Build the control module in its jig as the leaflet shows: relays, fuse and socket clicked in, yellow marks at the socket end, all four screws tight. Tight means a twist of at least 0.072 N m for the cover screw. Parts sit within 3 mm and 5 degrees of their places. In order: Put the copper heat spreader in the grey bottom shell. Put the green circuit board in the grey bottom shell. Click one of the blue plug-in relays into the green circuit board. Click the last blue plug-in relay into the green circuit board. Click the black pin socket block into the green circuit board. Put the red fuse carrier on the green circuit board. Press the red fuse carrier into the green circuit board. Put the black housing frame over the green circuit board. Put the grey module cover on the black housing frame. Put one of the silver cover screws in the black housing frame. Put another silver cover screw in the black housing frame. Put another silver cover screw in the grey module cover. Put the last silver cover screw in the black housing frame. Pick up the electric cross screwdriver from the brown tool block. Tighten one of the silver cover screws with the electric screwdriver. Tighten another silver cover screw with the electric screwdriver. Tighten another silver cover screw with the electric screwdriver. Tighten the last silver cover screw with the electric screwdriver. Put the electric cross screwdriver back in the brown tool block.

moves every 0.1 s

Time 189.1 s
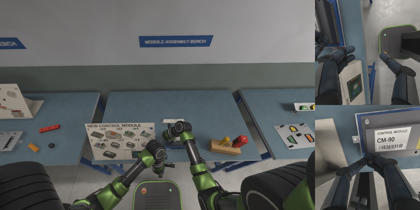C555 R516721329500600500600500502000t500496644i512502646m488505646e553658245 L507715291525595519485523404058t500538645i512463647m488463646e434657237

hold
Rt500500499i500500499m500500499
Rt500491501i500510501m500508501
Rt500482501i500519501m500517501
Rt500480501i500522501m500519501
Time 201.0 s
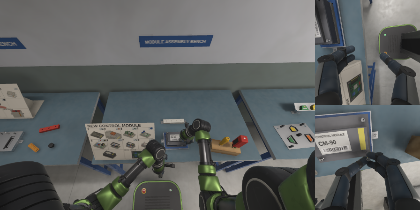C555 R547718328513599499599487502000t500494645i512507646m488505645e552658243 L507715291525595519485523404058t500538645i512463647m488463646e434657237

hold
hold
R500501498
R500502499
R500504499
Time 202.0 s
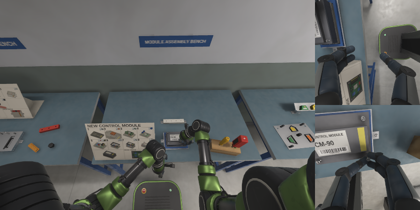C555 R547720328513599499599487502000t500494645i512507646m488505645e552658243 L507715291525595519485523404058t500538645i512463647m488463646e434657237

R500500499
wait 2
Rt500501500i500497499m500499500
Rt500499500i500499500m500499500
Rt500499500i500502500m500502500
Rt500497500i500503500m500503500
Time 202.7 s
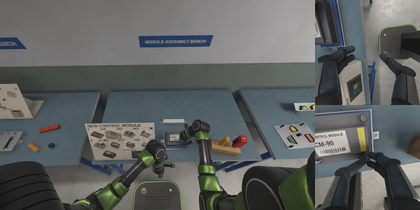C555 R547721328513599499599487502000t500493645i512509647m488505645e552658243 L507715291525595519485523404058t500538645i512463647m488463646e434657237

Rt500496500i500504500m500505500
Rt500493500i500506500m500507501
Rt500494500i500504500m500506501
Rm500505501
Rt500498500
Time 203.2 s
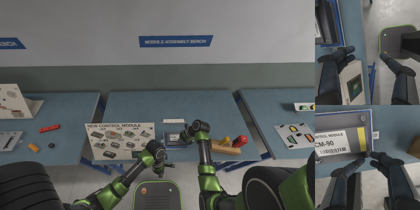C555 R547721328513599499599487502012t500485645i512514647m488513647e552658243 L507715291525595519485523404058t500538645i512463647m488463646e434657237

hold
R500496499
R500490499
R500485499
R500484499
R500487498
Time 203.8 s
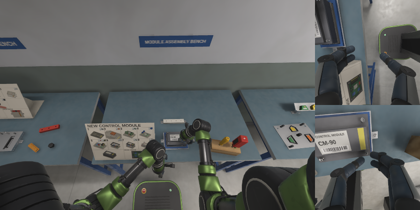C555 R547717328513599499599487502012t500485645i512514647m488514647e552658243 L507715291525595519485523404058t500538645i512463647m488463646e434657237

hold
R499496499
hold
hold
R500499499
R500497499500501500500t500496500i500504500m500504500
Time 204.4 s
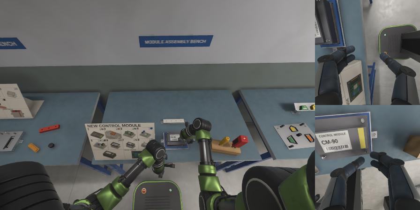C555 R547715328513599499599487502012t500485645i512514647m488514647e552658243 L507715291525595519485523404058t500538645i512463647m488463646e434657237

R500486499500504501500t500487500i500513500m500513500
R500472499501509501500t500480500i500520500m500520500
R502454498502516501500t500482500i500519500m500519500
R506442498503522501500
R516438497503528502500t500495500
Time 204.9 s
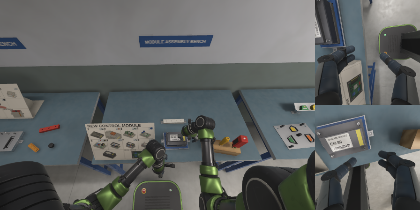C555 R547703328512599499598488487054t500464646i512535647m488535647e552657241 L507715291525595519485523404058t500538645i512463647m488463646e434657237

R528442496503532502500
R544453494503536502500
R556465493504538502500
R564477493504540502500
R567484492503542502500
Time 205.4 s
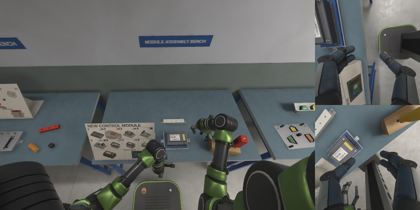C555 R565684326507600500580494441058t500462646i512537647m488537647e550657239 L507715291525595519485523404058t500538645i512463647m488463646e434657237

R569488492502543502500
R569489492502542502500
R570489492502541502500
R570489492502540501500
R570489492501538501500
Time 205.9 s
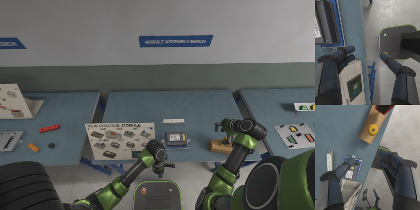C555 R590680324503600500539499408058t500462646i512537647m488537647e550658244 L507715291525595519485523404058t500538645i512463647m488463646e434657237

R570490492501536501500
R569491492500532501500
R567493492500528501500
R556499493500521500500
R542504495500514500500
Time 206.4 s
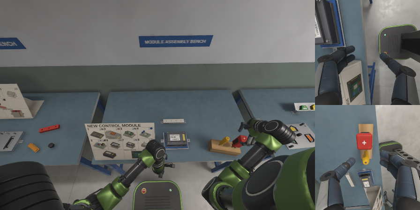C555 R618676321499600500492500400058t500462646i512537647m488537647e559657253 L507715291525595519485523404058t500538645i512463647m488463646e434657237

R524506496
R511503498
hold
hold
hold
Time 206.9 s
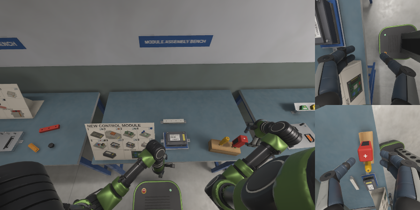C555 R627678320499600500483500401058t500462646i512537647m488537647e562657254 L507715291525595519485523404058t500538645i512463647m488463646e434657237

hold
hold
R500512501500500499500
R500525503
R499538503
R499544501
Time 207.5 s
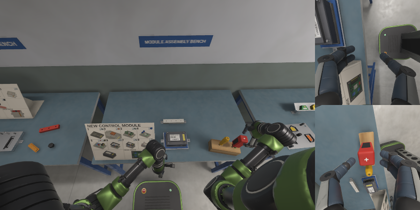C555 R627684321500600500483500401058t500462646i512537647m488537647e560657253 L507715291525595519485523404058t500538645i512463647m488463646e434657237

R499548499
R499549499
R499544498
R499537499
R499524498
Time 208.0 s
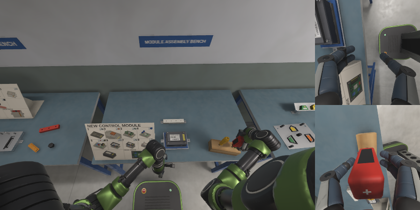C555 R627703321500600499483499401058t500462646i512537647m488537647e557657251 L507715291525595519485523404058t500538645i512463647m488463646e434657237

R499512499
hold
hold
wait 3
R499500499
R499502499
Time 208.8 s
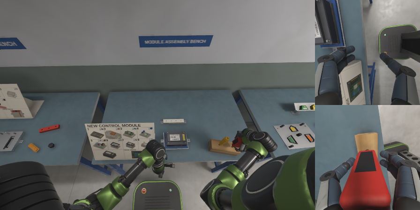C555 R627707321500600500483500401058t500462646i512537647m488537647e556657250 L507715291525595519485523404058t500538645i512463647m488463646e434657237

R499503499
R499504499
R500504499
R500505499
R499499499
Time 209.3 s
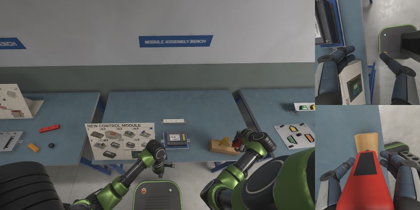C555 R627708321500600500483500401058t500462646i512537647m488537647e556657250 L507715291525595519485523404058t500538645i512463647m488463646e434657237

hold
hold
hold
hold
hold
Rt500501500i500499500m500499500
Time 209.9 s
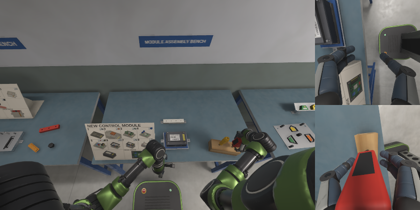C555 R627708321500600500483500401058t500462646i512537647m488537647e556657250 L507715291525595519485523404058t500538645i512463647m488463646e434657237

Rt500505500i500495500m500495500
hold
Rt500505500i500495500m500495500
Rt500505500i500495500m500495500
Rt500505500i500495500m500495500
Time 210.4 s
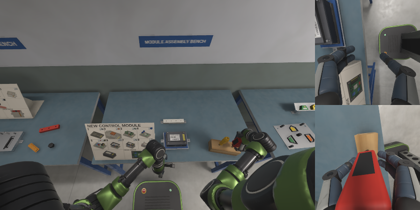C555 R627708321500600500483500401044t500469646i512530647m488530647e556657250 L507715291525595519485523404058t500538645i512463647m488463646e434657237

Rt500499500i500495500m500495500
Rt500498500i500495500m500495500
Ri500494500m500500499
Ri500495500m500501500
Rt500510498i500494498m500492498
Rt500526491i500482493m500480494
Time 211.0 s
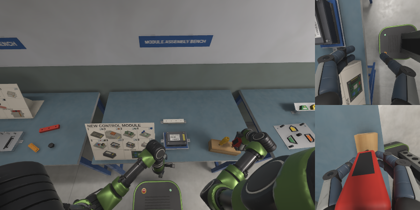C555 R627708321500600499483500401038t500471645i512525647m488527646e556657250 L507715291525595519485523404058t500538645i512463647m488463646e434657237

Rt500537482i500471487m500469488
Rt500538480i500468486m500468487
Rt500538481i500467486m500467487
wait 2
R500485499
R500470499
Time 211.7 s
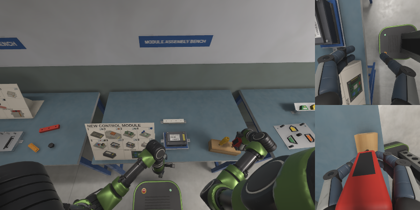C555 R627706321500600500483500401035t500473644i512524646m488526646e556657250 L507715291525595519485523404058t500538645i512463647m488463646e434657237

R500450499
R498439500500499500500
R493432507500496500500
R487435516500492500500
R478449531500487500500
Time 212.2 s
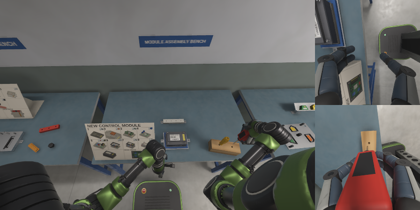C555 R625685323501600500487500401035t500473644i512524646m488526646e560657254 L507715291525595519485523404058t500538645i512463647m488463646e434657237

R469467544500484500500
R463482553500481500500
R460491557500479500500
R460496556500477500500
R460498554500476501500
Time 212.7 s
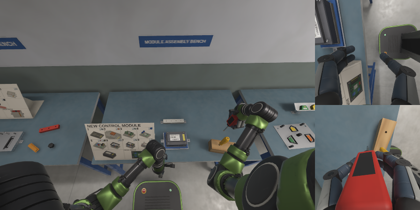C555 R610677346501600499517499401035t500473644i512524646m488526646e565655264 L507715291525595519485523404058t500538645i512463647m488463646e434657237

R457498548500476501500
R452498541501476501500
R446498528501476500500
R441498515501476501500
R439497500501476501500
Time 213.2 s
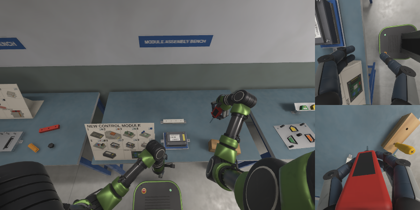C555 R590677360501600499549499413035t500473644i512524646m488526646e564653272 L507715291525595519485523404058t500538645i512463647m488463646e433657236

R437497490501476501500
R436498482500476500500
R435499479500476500500
R434501477500477501500
R434505477500478501500
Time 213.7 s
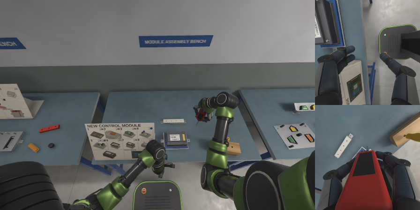C555 R563677353501600500575499434035t500473644i512524646m488526646e557655266 L507715291525595519485523404058t500538645i512463647m488463646e434657237

R439517478500480501500
R448529481500483501500
R465536487500487501500
R481535492499492501500
R493524496
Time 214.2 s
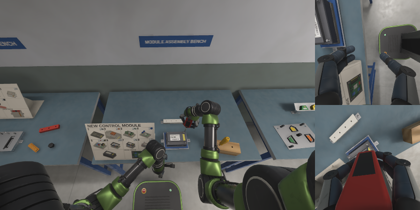C555 R547689348501600500587499451035t500473644i512524646m488526646e553657257 L507715291525595519485523404058t500538645i512463647m488463646e434657237

R498512498500498500500
hold
hold
hold
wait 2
R500500499500500501500
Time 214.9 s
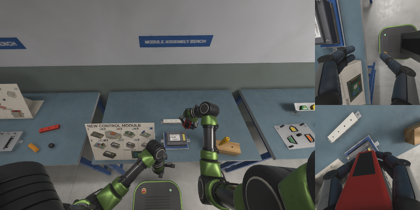C555 R547691348501600500588499452035t500473644i512524646m488526646e553657256 L507715291525595519485523404058t500538645i512463647m488463646e434657237

R501502500501501501500
R501504500
R501505500
R500506499
R500506499
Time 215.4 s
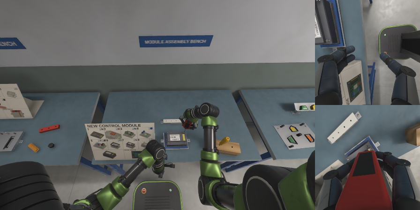C555 R547693348500600501587501451035t500473644i512524646m488526646e553657256 L507715291525595519485523404058t500538645i512463647m488463646e434657237

R499507498
hold
R500505499
R500504499
R500504499500500501500
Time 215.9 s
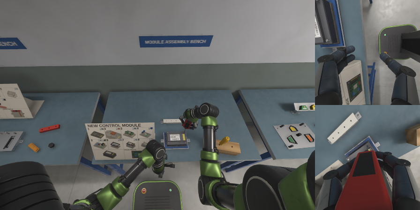C555 R547694349500600501587500451035t500473644i512524646m488526646e553657256 L507716292525595519485523404058t500538645i512463647m488463646e434657237

hold
Rt500537482i500467485m500467486
hold
R500498499
hold
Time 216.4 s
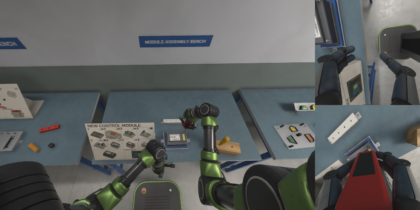C555 R547694349500600501587501451035t500473644i512524646m488526646e553657256 L507715291525595519485523404058t500538645i512463647m488463646e434657237

hold
hold
R499499499
R499499499501499500500
R499499499501498500500
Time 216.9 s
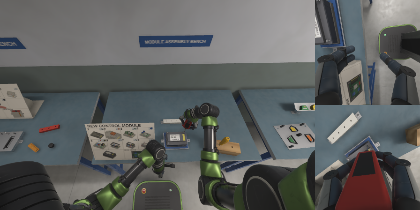C555 R547694348499600501587501452035t500473644i512524646m488526646e553657256 L507715291525595519485523404058t500538645i512463647m488463646e434657237

R499498499500497500500
R499497499
R500495499
R500493499
R500493499
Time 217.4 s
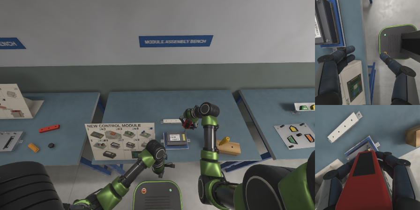C555 R547693348500600501589501454035t500473644i512524646m488526646e553657256 L507715291525595519485523404058t500538645i512463647m488463646e434657237

hold
hold
hold
hold
R499495499
R499493499
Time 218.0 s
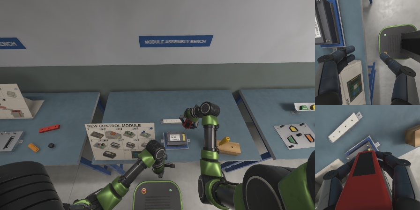C555 R547692348499600501589501454035t500473644i512524646m488526646e553657256 L507715291525595519485523404058t500538645i512463647m488463646e434657237

R499492499
hold
hold
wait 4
R500500498
R500502498501502499500
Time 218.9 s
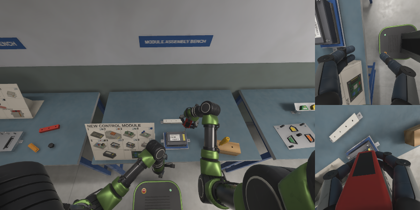C555 R547690348499600501589501454035t500473644i512524646m488526646e553657257 L507715291525595519485523404058t500538645i512463647m488463646e434657237

R500504498
R500505498
R500506499500501500500
R500506499
R500506499
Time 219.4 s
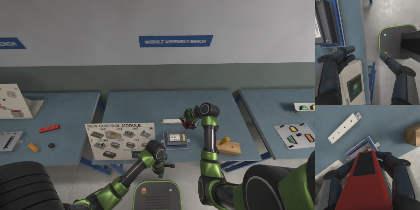C555 R547693348500600501588500452035t500473644i512524646m488526646e553657256 L507715291525595519485523404058t500538645i512463647m488463646e434657237

R499505499
R500505499
hold
R500504499t500536483m500466485
hold
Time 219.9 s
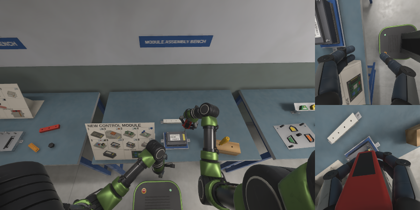C555 R547694349500600501588501452035t500473644i512524646m488526646e553657256 L507715292525595519485523404058t500538645i512463647m488463646e434657237

R500503499
hold
hold
R500504499
hold
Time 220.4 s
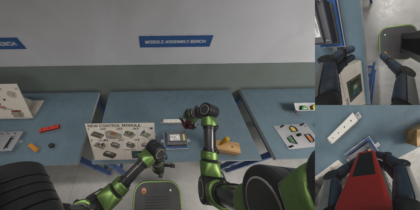C555 R547694349500600501588500452035t500473644i512524646m488526646e553657256 L507715291525595519485523404058t500538645i512463647m488463646e434657237

R500503498
hold
R500503499500501500500
hold
R500504499
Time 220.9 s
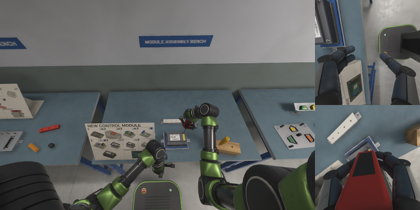C555 R547694349500600501587500451035t500473644i512524646m488526646e553657256 L507715291525595519485523404058t500538645i512463647m488463646e434657237

hold
hold
hold
hold
hold
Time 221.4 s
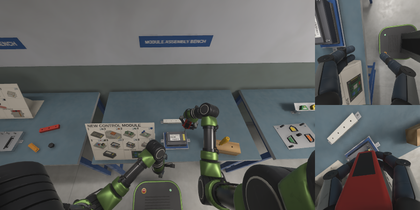C555 R547694349500600501587500451035t500473644i512524646m488526646e553657256 L507715291525595519485523404058t500538645i512463647m488463646e434657237

hold
hold
hold
R500504499
hold
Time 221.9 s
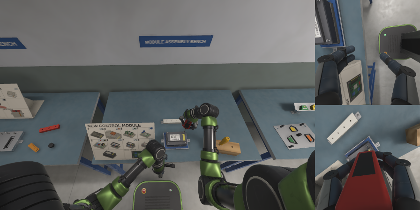C555 R547694349500600501587500451035t500473644i512524646m488526646e553657256 L507715291525595519485523404058t500538645i512463647m488463646e434657237

hold
R500504498
hold
hold
hold
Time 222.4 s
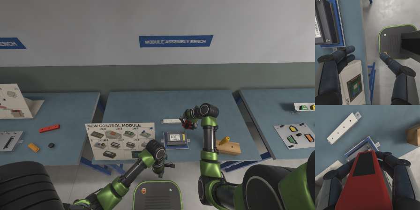C555 R547695349500600501587500451035t500473644i512524646m488526646e553657256 L507715291525595519485523404058t500538645i512463647m488463646e434657237

hold
R500504499500501500500
hold
hold
hold
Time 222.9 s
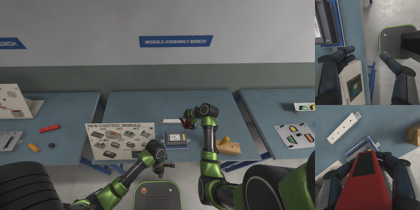C555 R547695349500600501587500451035t500473644i512524646m488526646e553657256 L507715292525595519485523404058t500538645i512463647m488463646e434657237

R500499500500500500500
hold
hold
hold
R500499499
hold
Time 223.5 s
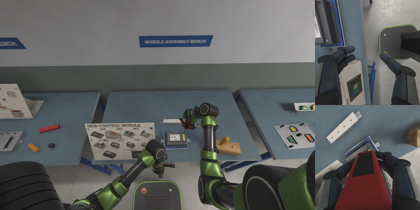C555 R547694349500600500588500453035t500473644i512524646m488526646e553657256 L507715291525595519485523404058t500538645i512463647m488463646e434657237

R500499499501499500500
R500499499501494500500
R500498500501493500500
R500497500
R500495500
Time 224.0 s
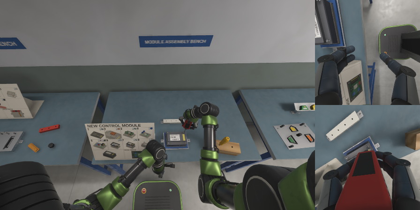C555 R547694348500600500591500459035t500473644i512524646m488526646e553657257 L507715291525595519485523404058t500538645i512463647m488463646e434657237

R500493499
R500493499
hold
hold
hold
R493489499
